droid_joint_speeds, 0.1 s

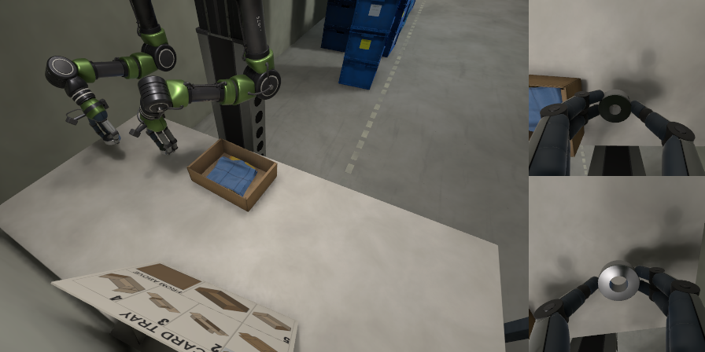R joints 3 -8 115 42 -105 99, 407 -168 124, 0 0 -100, 1 -100 0, 47, tips 0 -31 145, 12 32 146, -12 33 146. L joints -23 -15 122 36 -88 118, 337 42 125, 0 0 -100, 0 -100 0, 35, tips 0 25 144, 12 -26 146, -12 -28 146. Torso joints 718. Base. Camera 661 693 693, -54 -38 -76, -56 83 -2

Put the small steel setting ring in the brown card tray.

[-0.03, -0.01, 0.02, -0.01, 0.01, 0.02, 0.74, 0.000, 0.000, 0.000, 0.000, 0.000, 0.000, 0.000, 0.000, 0.000, 0.02, -0.02, 0.01, 0.01, -0.01, -0.02, 0.84, 0.000, 0.000, 0.000, 0.000, 0.000, 0.000, 0.000, 0.000, 0.000, 0.000, -0.010, 0.028, 0.00]
